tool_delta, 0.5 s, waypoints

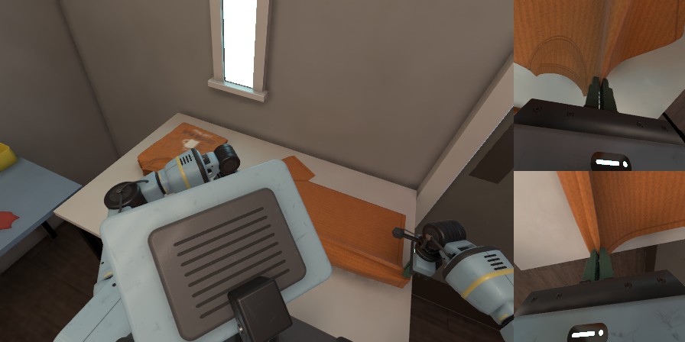R 504 789 388, -1 100 0, 41 1 91, 4. L -63 789 640, 0 100 -1, -41 -1 -91, 4. Base. Camera 887, 4 70 71, 100 -5 0

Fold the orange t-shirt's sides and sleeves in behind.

R500519458499499499498 L499479459500500500498 B500500500
